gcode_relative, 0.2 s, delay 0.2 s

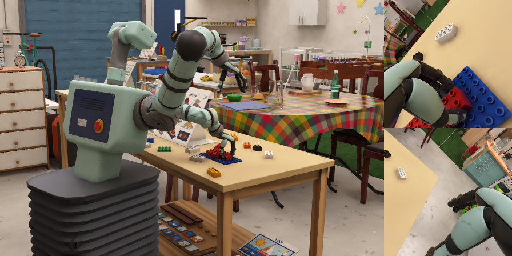R 370 -312 341, 0 0 -100, 91 -42 0, 81, tips 13 -10 103, 18 89 104, 3 90 105. L 566 -160 23, 2 -1 -100, -97 25 -2, 25, tips 13 -15 104, 19 -53 105, 3 -53 105. Base. Camera -1006 -1323 563, 74 64 -21, 66 -75 0

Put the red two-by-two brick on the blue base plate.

T2 G91 G1 X0.1 Y-0.3 Z3.3 A0.0 B0.0 C0.0 S30.0
T2 M100 (thumb) -0.2 1.5 -1.0
T2 M100 (index) 0.9 -2.1 -0.4
T2 M100 (middle) 0.0 -2.4 -0.1
